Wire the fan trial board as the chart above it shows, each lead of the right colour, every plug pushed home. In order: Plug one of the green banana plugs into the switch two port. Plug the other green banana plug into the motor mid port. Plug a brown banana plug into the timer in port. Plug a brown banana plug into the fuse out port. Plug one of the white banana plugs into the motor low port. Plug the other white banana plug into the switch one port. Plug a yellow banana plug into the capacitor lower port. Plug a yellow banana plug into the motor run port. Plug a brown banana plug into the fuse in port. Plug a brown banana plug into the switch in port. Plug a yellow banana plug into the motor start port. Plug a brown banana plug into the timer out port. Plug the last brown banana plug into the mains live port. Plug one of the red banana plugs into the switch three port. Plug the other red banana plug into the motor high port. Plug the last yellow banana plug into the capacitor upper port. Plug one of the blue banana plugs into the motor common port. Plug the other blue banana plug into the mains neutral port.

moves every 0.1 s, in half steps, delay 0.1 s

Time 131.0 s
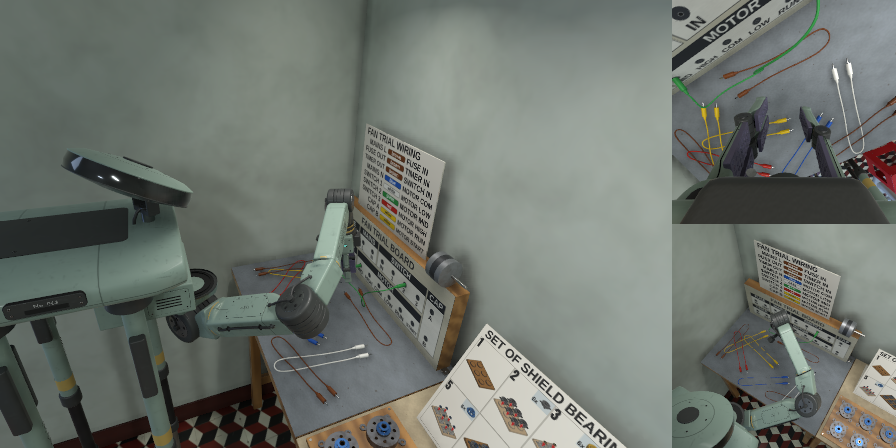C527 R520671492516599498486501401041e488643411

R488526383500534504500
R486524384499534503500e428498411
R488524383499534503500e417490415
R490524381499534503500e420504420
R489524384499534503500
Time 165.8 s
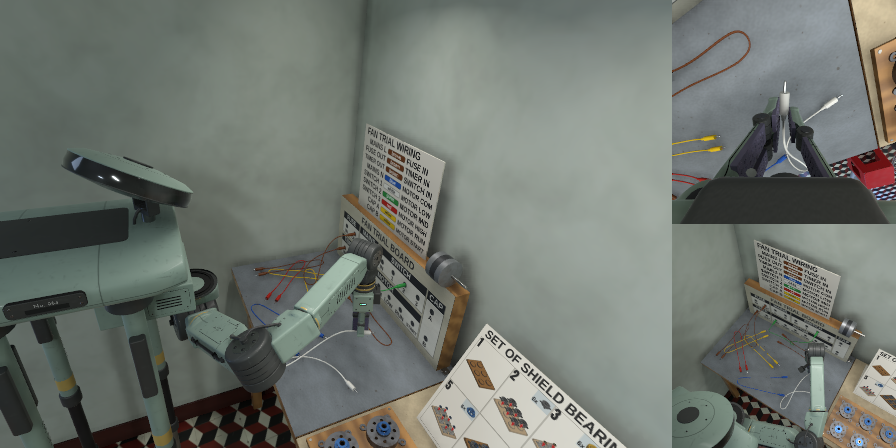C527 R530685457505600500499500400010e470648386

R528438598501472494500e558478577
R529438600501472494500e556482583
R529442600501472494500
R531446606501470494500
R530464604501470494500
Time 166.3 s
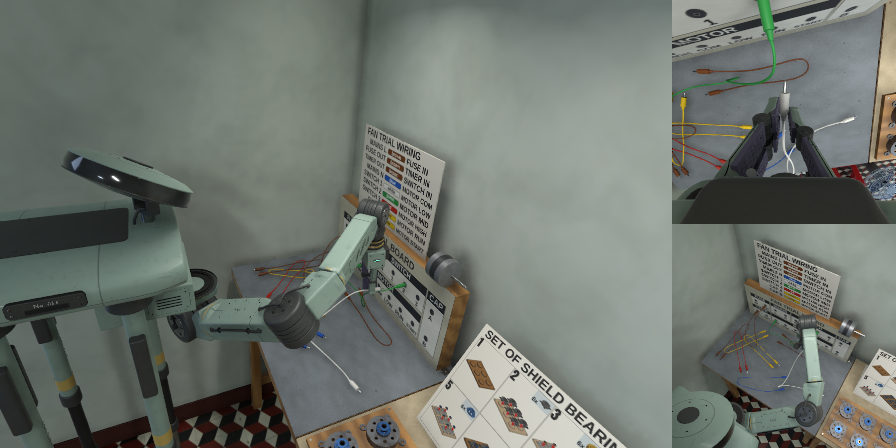C527 R538668483508600502525500403010e486641408

R529510588502474496500
R527558570502480496500
R522596538502490496500
R513610513
R508608502
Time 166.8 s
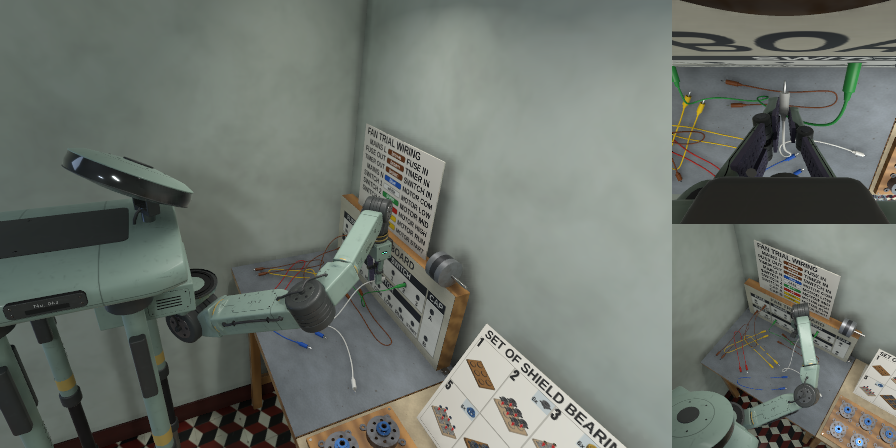C527 R544682502511599505542500409010e496647423

R506590501
R503566501
R502542499
R502520499
hold
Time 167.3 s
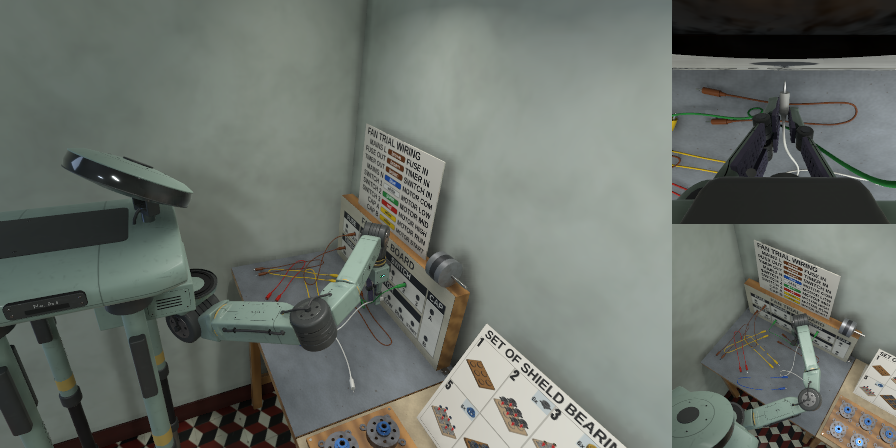C527 R545697502511599505542500409010e497654420

hold
hold
hold
R504502502
R508502505
R509500506
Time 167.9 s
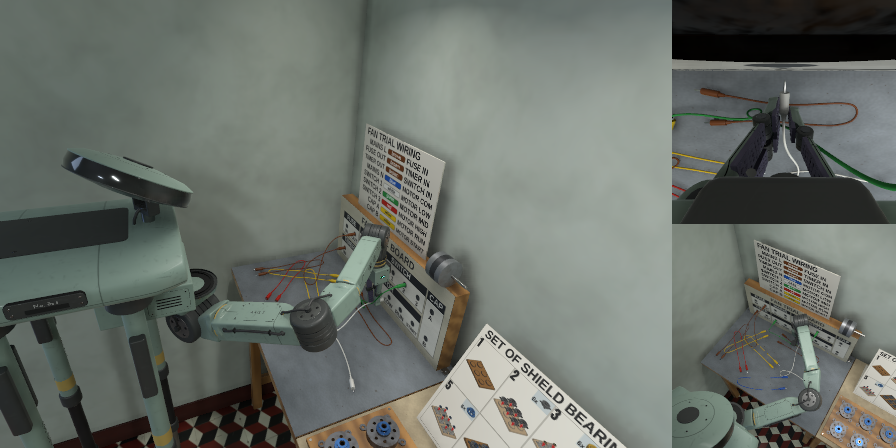C527 R546698502511599505542500409010e498655421

R509500506
R510500505
R510500505
R509500504501500497500
R509500504503500493500
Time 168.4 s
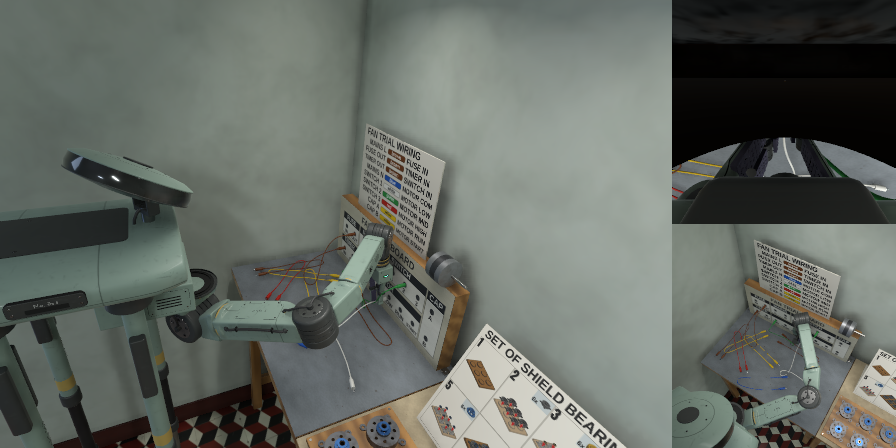C527 R548698503510599505542500409010e498655423

R512500504504500491500
R513498506505500490500
R513498506505500492500
R516498507505500492500
R519498507
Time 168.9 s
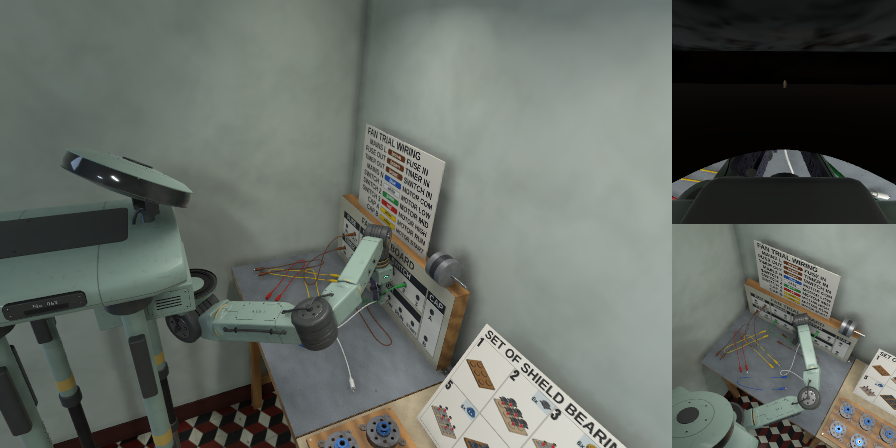C527 R550698504515599507542500409010e498655422

R520498509
R520500509
hold
R510502505
R507502503
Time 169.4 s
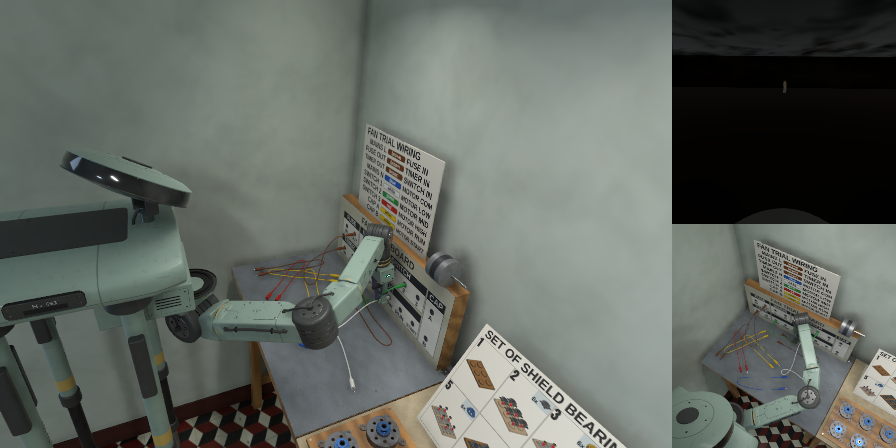C527 R551697505515599508543500409010e498655423

R504502502
R500500500
hold
hold
R500500500502500499515
